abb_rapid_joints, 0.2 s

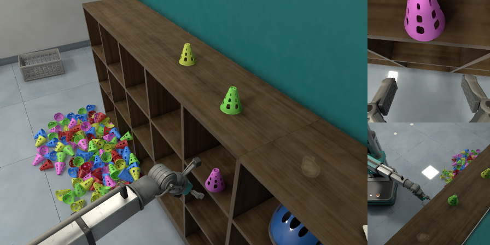R joints -57 128 128 -3 -49 5, 522 724 65, 38 53 -76, 81 -59 0, 70. Torso joints 373. Camera 672 55 899, -21 76 -62, 97 26 -1
MoveAbsJ [-57.4,128.4,128.4,-3.0,-49.2,4.9], vmax, fine, tool0;
g_MoveTo 69.8;
Set_torso [372.5];

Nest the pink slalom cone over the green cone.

MoveAbsJ [-57.5,140.4,140.4,-3.3,-49.6,5.0], vmax, fine, tool0;
Set_torso [371.3];
